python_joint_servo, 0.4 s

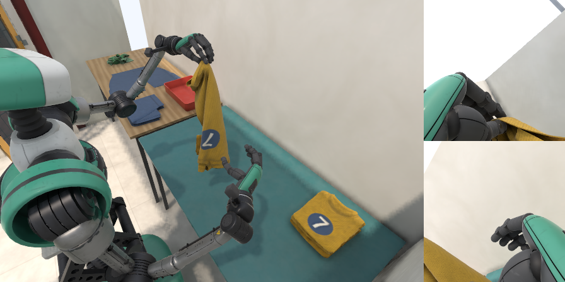R joints 9 15 28 116 -91 70 -150, 460 -244 1234, 17 98 -6, 97 -16 18, 65, tips 15 9 125, 21 88 126, 4 90 125, -12 90 122, -28 93 108. L joints 62 22 -19 91 103 -57 -32, 521 16 1423, 23 -83 -50, -14 48 -87, 0, tips 16 -39 125, 22 -53 126, 4 -49 127, -12 -47 122, -27 -49 109. Torso joints 373. Base. Camera 146 -614 1717, 40 64 -66, 84 -54 -2
right.servo_j([0.159, 0.255, 0.495, 2.024, -1.586, 1.225, -2.612])
right.gripper.move(0.065)
right.move_thumb(0.015, 0.009, 0.125)
right.move_index(0.021, 0.088, 0.126)
right.move_middle(0.004, 0.090, 0.125)
right.move_ring(-0.012, 0.090, 0.122)
right.move_little(-0.028, 0.093, 0.108)
left.servo_j([1.076, 0.387, -0.329, 1.594, 1.793, -1.001, -0.553])
left.gripper.move(0.000)
left.move_thumb(0.016, -0.039, 0.125)
left.move_index(0.022, -0.053, 0.126)
left.move_middle(0.004, -0.049, 0.127)
left.move_ring(-0.012, -0.047, 0.122)
left.move_little(-0.027, -0.049, 0.109)
torso.move(0.373)
base.move(0.000, 0.000, 0.000)

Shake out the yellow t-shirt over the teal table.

right.servo_j([0.189, 0.313, 0.391, 2.193, -1.812, 1.167, -2.320])
right.gripper.move(0.070)
right.move_thumb(0.015, 0.004, 0.124)
right.move_index(0.021, 0.089, 0.126)
right.move_middle(0.004, 0.089, 0.125)
right.move_little(-0.027, 0.092, 0.108)
left.servo_j([1.038, 0.483, -0.372, 1.765, 1.557, -0.834, -0.311])
left.move_thumb(0.020, -0.078, 0.105)
left.move_index(0.019, -0.030, 0.115)
left.move_middle(0.005, -0.036, 0.120)
